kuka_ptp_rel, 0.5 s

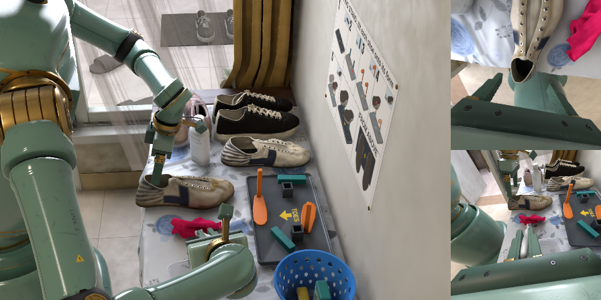R joints 23 68 -33 107 144 -66 -78, 416 -236 168, -2 87 -49, 100 2 0, 10. L joints 65 25 -80 113 103 -122 109, 368 69 110, -24 2 -97, -27 -96 5, 91. Torso joints 120. Base. Camera 242 -994 1028, 21 74 -63, 96 -28 0

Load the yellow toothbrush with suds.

R: PTP_REL {A1 3.34, A2 6.12, A3 -4.65, A4 -4.74, A5 5.61, A6 -1.71, A7 26.27}
R: GRIP(0.0)
L: PTP_REL {A1 0.37, A2 -0.31, A3 -1.00, A4 -1.14, A5 0.97, A6 -0.66, A7 3.40}
